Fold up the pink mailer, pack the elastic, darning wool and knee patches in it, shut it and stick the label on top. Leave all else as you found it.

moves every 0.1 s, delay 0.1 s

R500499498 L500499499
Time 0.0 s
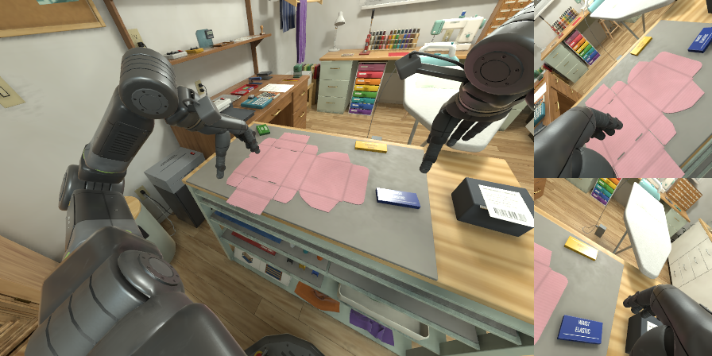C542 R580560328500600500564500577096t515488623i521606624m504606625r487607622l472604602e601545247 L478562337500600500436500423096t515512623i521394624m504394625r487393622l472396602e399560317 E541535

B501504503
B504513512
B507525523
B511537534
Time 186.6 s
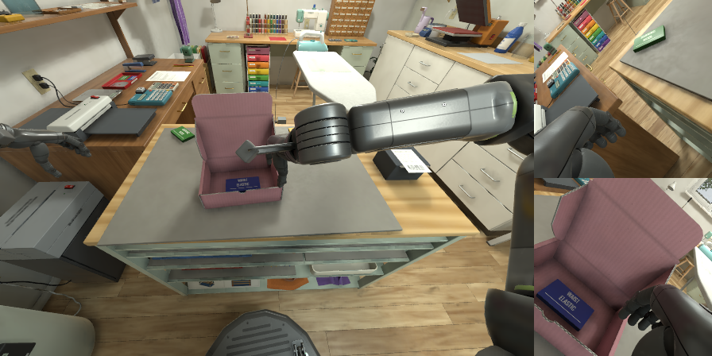C548 R509581330497600509472490596062t515508624i521585626m504585625r487586622l473588609e599523299 L354596349499600500478500402077t515499624i522408625m504407625r487407622l473406607e377556255 E491539

R544498500503497500500
R524498500
R507499500500499500500
R500499500
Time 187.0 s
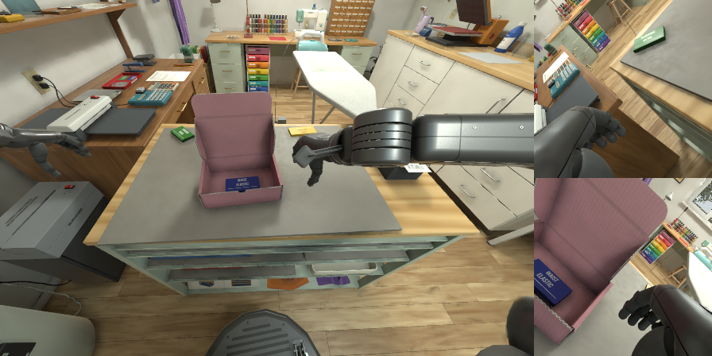C548 R527580331495599514467486593062t515508624i521585626m504585625r487586622l473588609e616529288 L354595349499600500478500402077t515499624i522408625m504407625r487407622l473406607e376556255 E491539

hold
hold
hold
B500501497
B501506487
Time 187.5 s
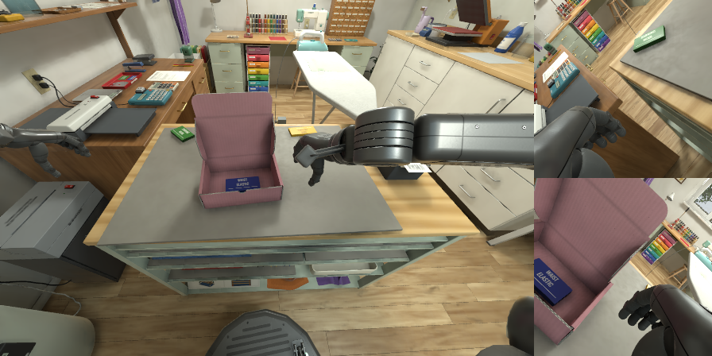C548 R528580331496599513467486593062t515508624i521585626m504585625r487586622l473588609e617529287 L354596349499600500478500402077t515499624i522408625m504407625r487407622l473406607e377556255 E491539

B502512472
B503518457
B504523445
B506528436
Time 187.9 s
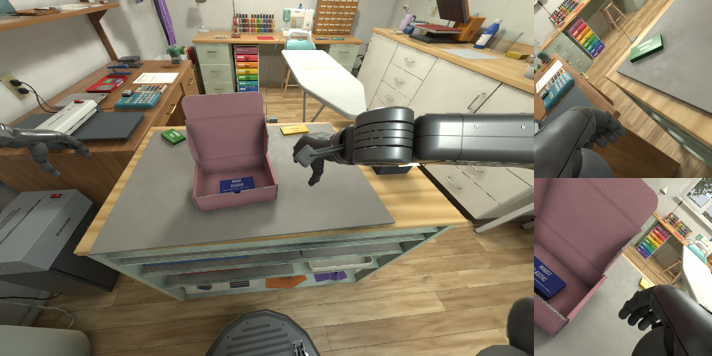C548 R527580331495599513467486593062t515508624i521585626m504585625r487586622l473588609e616529288 L354596349499600500478500402077t515499624i522408625m504407625r487407622l473406607e376556255 E491539

B507530429
B507531426
B506531427
B506530430
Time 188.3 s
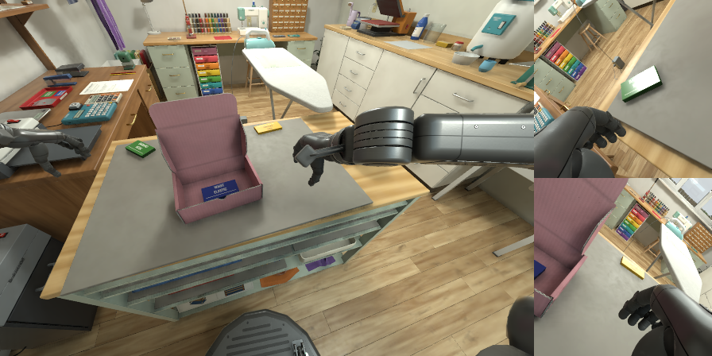C548 R528580332496599513467486593062t515508624i521585626m504585625r487586622l473588609e617529285 L354596349499600500478500402077t515499624i522408625m504407625r487407622l473406607e376556259 E491539

B505526438
B504522448
B503517459
B502511473
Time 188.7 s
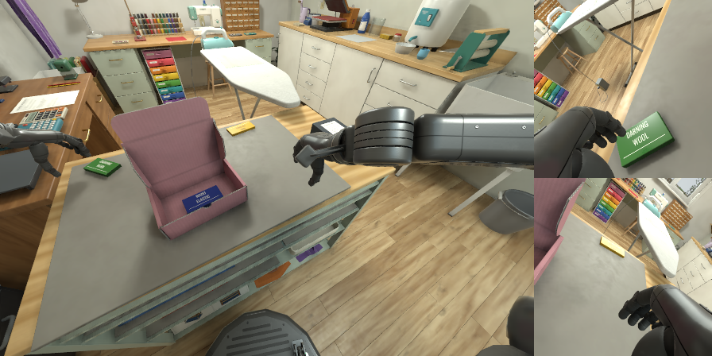C548 R528580331496599513467486593062t515508624i521585626m504585625r487586622l473588609e617529287 L354596349499600500478500402077t515499624i522408625m504407625r487407622l473406607e377556255 E491539

B501505488
hold
hold
hold
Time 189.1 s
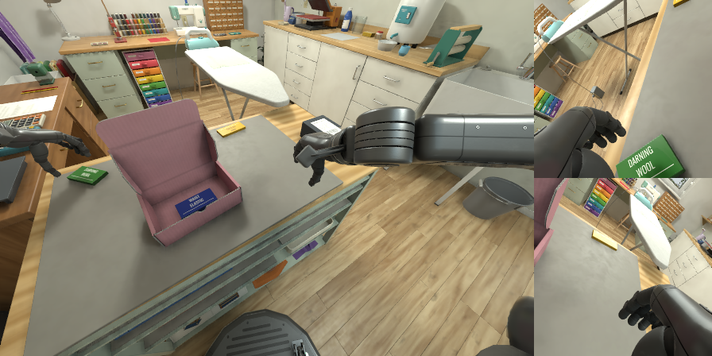C548 R528580331496599513467486593062t515508624i521585626m504585625r487586622l473588609e617529287 L354596349499600500478500402077t515499624i522408625m504407625r487407622l473406607e377556255 E491539

hold
L502511503
L503522505500499499500
L503530505
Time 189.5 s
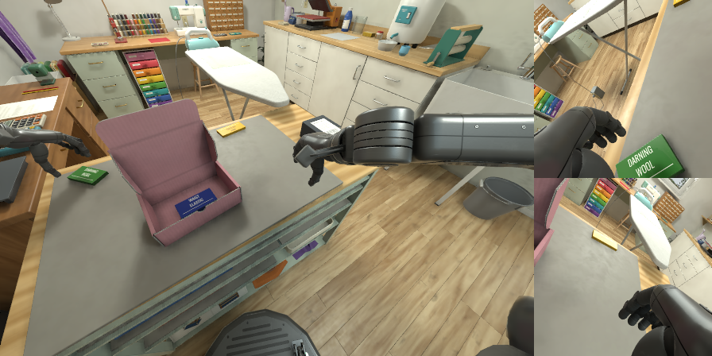C548 R528580331496599513467486593062t515508624i521585626m504585625r487586622l473588609e617529288 L354597349499600500478500402077t515499624i522408625m504407625r487407622l473406607e377557256 E491539

L502529502t500497500i499502500m500503500r500502500l500502501
L501522500t500494500m500501500
L501514499t500498500i500502500m500502500r500502500
L501506499
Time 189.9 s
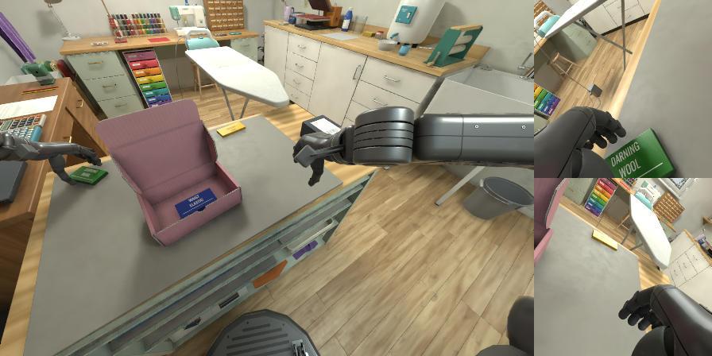C548 R528580331496599513467486593062t515508624i521585626m504585625r487586622l473588609e617529287 L355609350500600500479500402073t515497624i521409625m504409625r487408621l473407608e378562257 E491539

Lt500501500
hold
Lt500497500i500503500m500503500r500503500l500503501
Lt500494500i500505500m500505500r500505500l500505501
Li500505500m500505500r500505500
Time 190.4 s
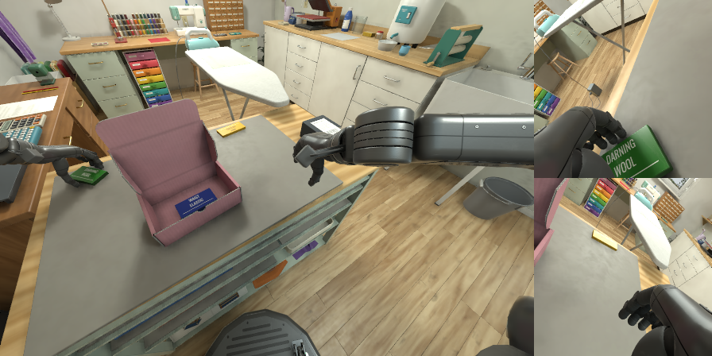C548 R528580331496599513467486593062t515508624i521585626m504585625r487586622l473588609e617529287 L355610351500600500479500402069t515495624i521411625m504411625r487410621l473409609e378563257 E491539

Lt500495500i500505500m500505500r500505500l500505500
Lt500495500i500505500m500505500r500505500l500505500
Lt500495500i500505500m500505500r500505500
Lt500496500i500505500m500505500r500505500l499504500
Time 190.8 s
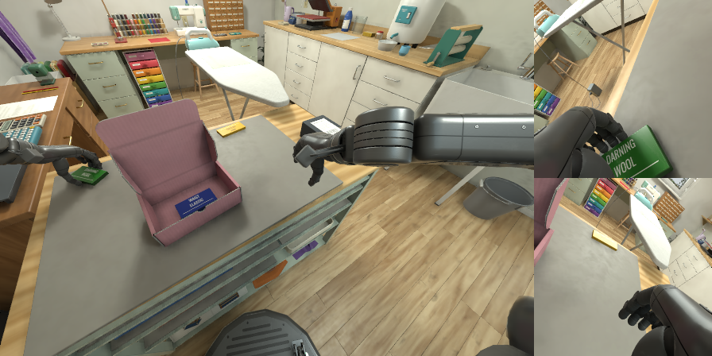C548 R528580331496599513467486593062t515508624i521585626m504585625r487586622l473588609e617529287 L355610351500600500479500402057t515489624i521417625m504417625r487417621l473417609e378563257 E491539

Lt500501500i499500500m500505500r500505500l499504500
Lt500497500i500501500m499500500r500501500
Lt500491500i500503500
Lt500486499i500506500m500500499r500501500
Lm501502500r500501500
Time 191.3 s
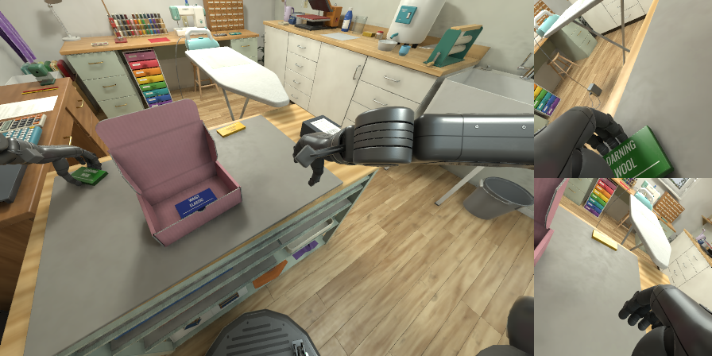C548 R528580331496599513467486593062t515508624i521585626m504585625r487586622l473588609e617529287 L355610351500600500479500402055t516489624i521419625m504418625r487419622l472421609e378563257 E491539

Lt500488499i500507500m501504500l500501500
Li500508499
hold
Lm500504499
Li500507499
hold
R508499508500501500500t500495500i500506500m500506500r500506500l500502500 L504489495
R521499526499503500500t500493500i500508500m500508500r500508500l500504499 L510472488
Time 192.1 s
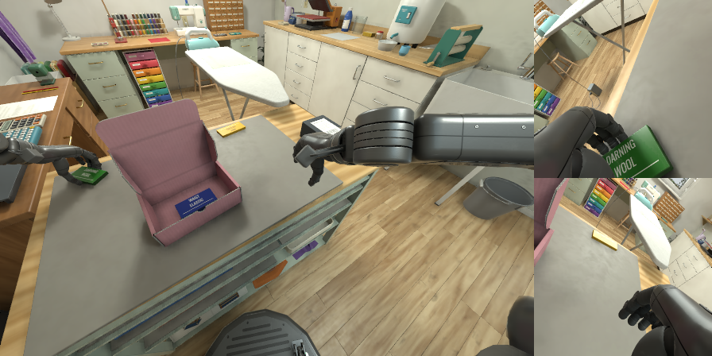C548 R528580331496599513467486593062t515508624i521585626m504585625r487586622l473588609e617529287 L355610351500600500479500402053t516487625i521420625m504419625r487419622l472422609e378563257 E491539

R533500540498505500500l500505499 L517459480500498500500
R538500545497506500500l500504498 L524459472500497500500
R538500545497506500500 L529467467500496500500e482486458
R537500546498506500500 L531474463500496500500
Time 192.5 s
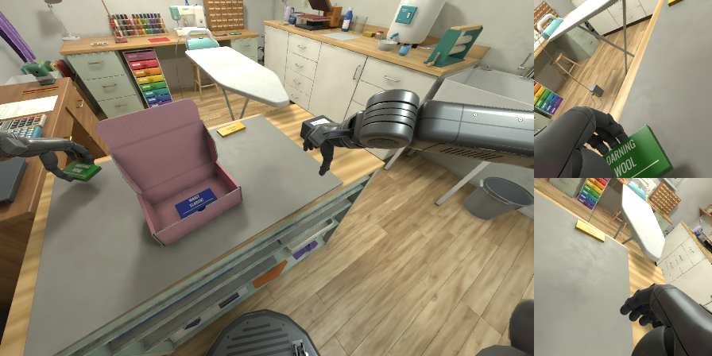C548 R538580345497599511472489595076t515501624i521593626m504593625r487593622l473592608e620533285 L360598344500600500481500402053t516487625i521420625m504419625r487419622l472422609e372559246 E491539

R536500546498506499500e498499502 L533479461500496499500
R536500546498506499500 L534482460500496499500
R536498546499506499500 L535485460500496499500
R536499545499505500500 L535486460500496499500
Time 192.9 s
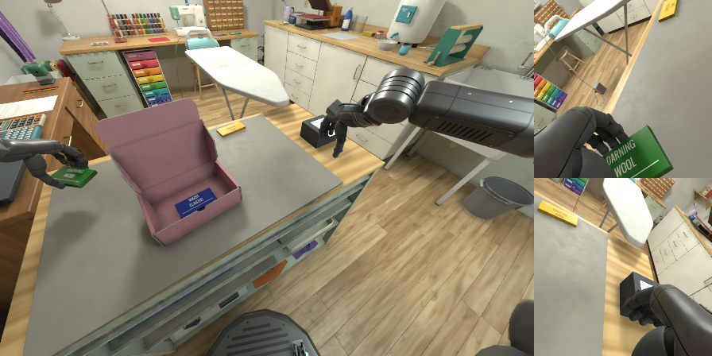C548 R552580363498600507480493598077t515501624i521593626m504593625r487593622l472594607e619533285 L373590329500600501487500401053t516487625i521420625m504419625r487419622l472422609e367555229 E491539

R537500545498505500500 L535489459499496499500
R536500546498506500500 L535490459499495500500
R536500546498506499500 L535492459499495500500
R536499546498506499500e477501521 L535492459500495500500
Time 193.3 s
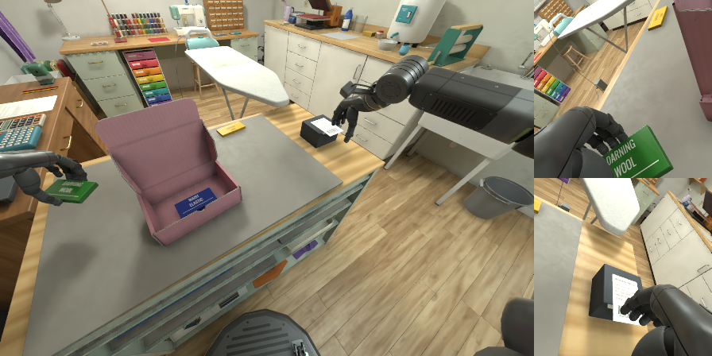C548 R566580381498600504487496599077t515501624i521593626m504593625r487593622l472594607e615534291 L386585314500600500493500400053t516487625i521420625m504419625r487419622l472422609e366552215 E491539

R535499544498506499500e472500524 L528495467
R534499544499506499500 L516496482500499499500
R528500537499505499500
R516500522
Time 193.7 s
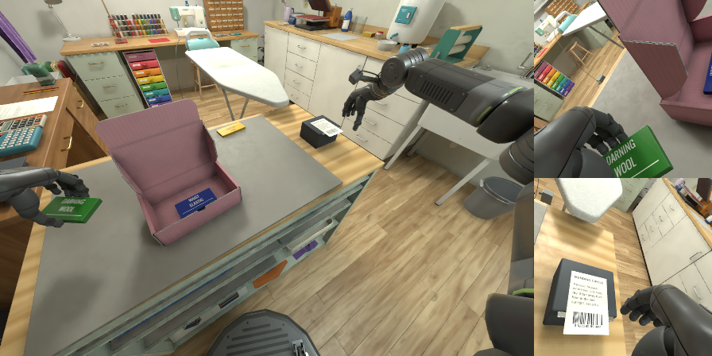C548 R579580399500600500494500600077t515501624i521593626m504593625r487593622l472594607e604535300 L397584302499600501498501400053t516487625i521420625m504419625r487419622l472422609e366550206 E491539

hold
Lt499488499i499506500m500503500r501502500
hold
hold
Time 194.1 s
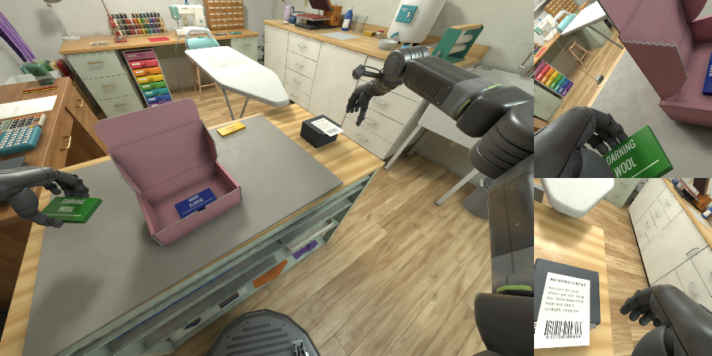C548 R583581405500600500497500600077t515501624i521593626m504593625r487593622l472594607e599537303 L397583302500600500498500400053t516487625i521420625m504419625r487419622l472422609e367550206 E491539

hold
L500500500
R499499499 L499500500
R499499499
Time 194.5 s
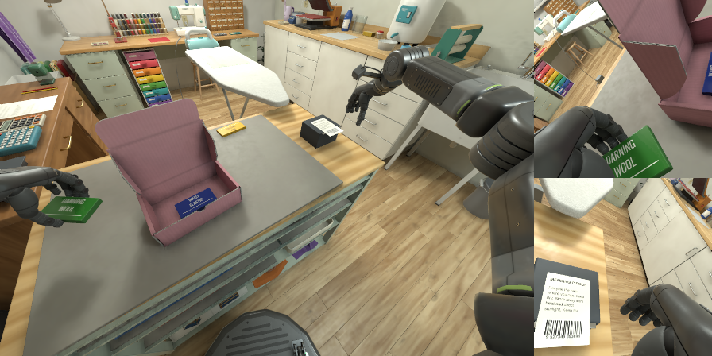C548 R583581405500600500497500600077t515501624i521593626m504593625r487593622l472594607e599537304 L397583302500600500498500400053t515487625i521419626m504419625r488419622l472422609e367550206 E491539

hold
hold
hold
B500499505
B500496515
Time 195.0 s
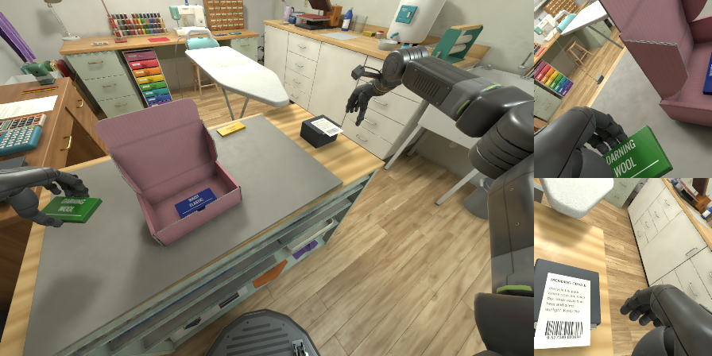C548 R583581405500600500497500600077t515501624i521593626m504593625r487593622l472594607e599537304 L397584302500600500498500400053t515487625i521419626m504419625r488419622l472422609e367550206 E491539

B501492527
B502489539
B502486550
B502484560
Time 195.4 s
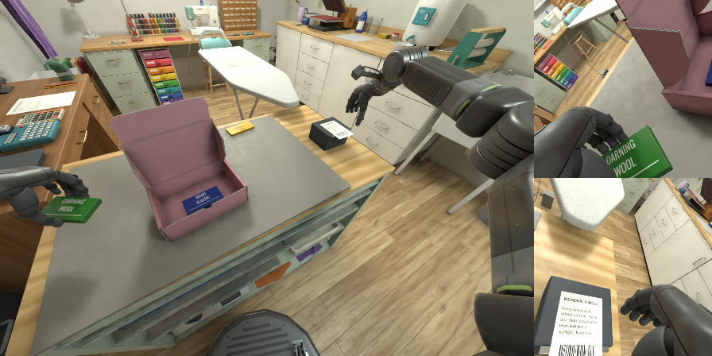C548 R583581405500600500497500600077t515501624i521593626m504593625r487593622l472594607e598537306 L397584302500600500498500400053t515487625i521419626m504419625r488419622l472422609e368550204 E491539

B503482568
B504481573
B504480576
B503479578
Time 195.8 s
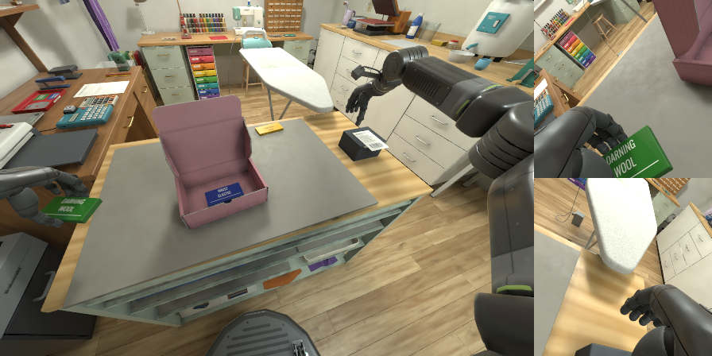C548 R583581405500600500497500600077t515501624i521593626m504593625r487593622l472594607e597537307 L397584302500600500498500400053t515487625i521419626m504419625r488419622l472422609e368550203 E491539

B503479578
B504480576
B504481570
B503482564
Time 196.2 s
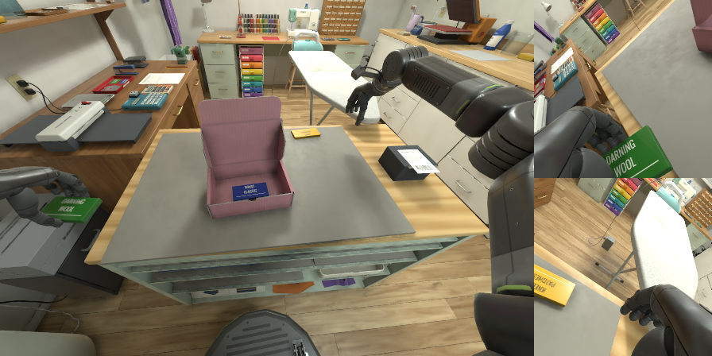C548 R583581405500600500497500600077t515501624i521593626m504593625r487593622l472594607e599537304 L397584302500600500498500400053t515487625i521419626m504419625r488419622l472422609e366550206 E491539

B502485555
B501488545
B501491535
Lt501488498r499502500 B501494523
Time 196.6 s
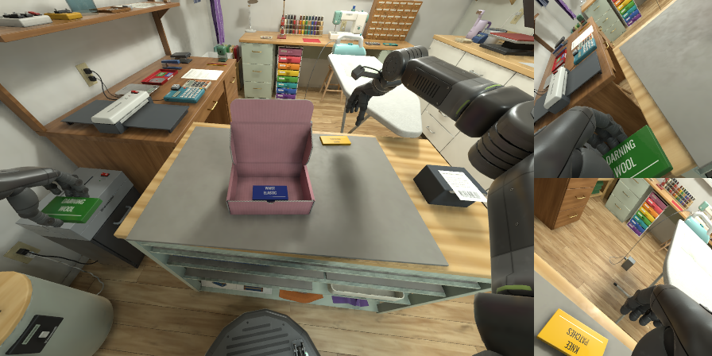C548 R583581405500600500497500600077t515501624i521593626m504593625r487593622l472594607e599537304 L397584302500600500498500400053t515487625i521419626m504419626r488419622l472422609e366550206 E491539

hold
hold
hold
hold
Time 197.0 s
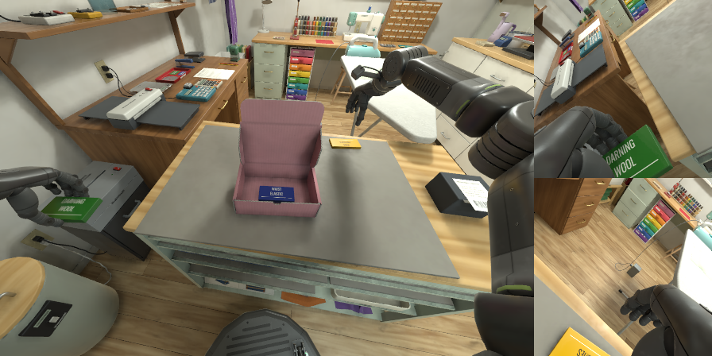C548 R583581405500600500497500600077t515501624i521593626m504593625r487593622l472594607e599537304 L397584302500600500498500400053t516487624i521419626m504419626r487419622l472422609e367550206 E491539

hold
hold
L521498503
L542497507
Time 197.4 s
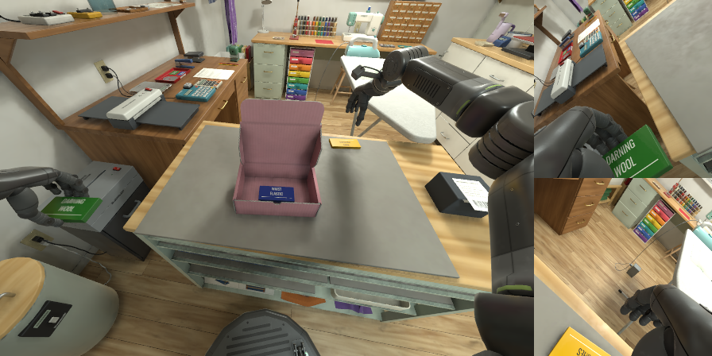C548 R583581405500600500497500600077t515501624i521593626m504593625r487593622l472594607e599537304 L397584302500600500498500400053t516487624i520419626m504419626r487419622l472422609e367550206 E491539

L556497510
L555497510t499489499i500507499r501502499
L555496510
L555496509
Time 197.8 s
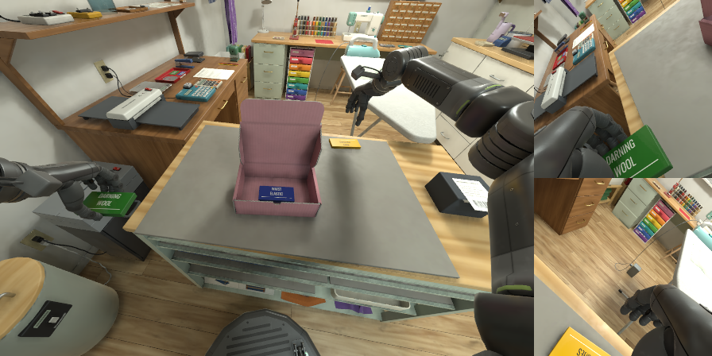C548 R583581405500600500497500600077t515501624i521593626m504593625r487593622l472594607e599537304 L418583306500600500498500400053t516487624i521419625m504419626r487419622l472422609e366553221 E491539

L555496509e514501559
L555497508e519499560
L554497508e525498560
L555498508e530499560
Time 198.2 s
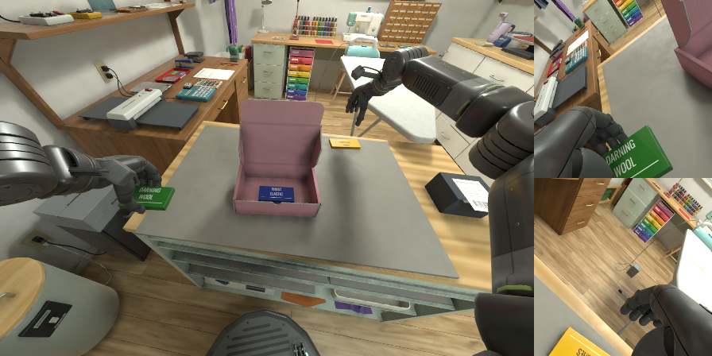C548 R583581405500600500497500600077t515501624i521593626m504593625r487593622l472594607e599537304 L436582310500600500498500400053t515487624i521420625m504419625r488419621l472422609e371554243 E491539

L555497508e534497557
L554497507e539497554
L554497507e542495550
L554498506
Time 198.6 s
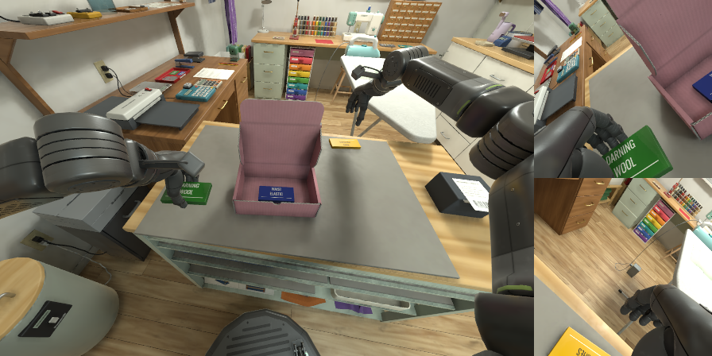C548 R583581405500600500497500600077t515501624i521593626m504593625r487593622l472594607e599537303 L461581314500600500498500400053t515487624i521420625m504419625r488419621l472422609e383553266 E491539

L555498505
L555498504
L555498504
L554498505e552493528
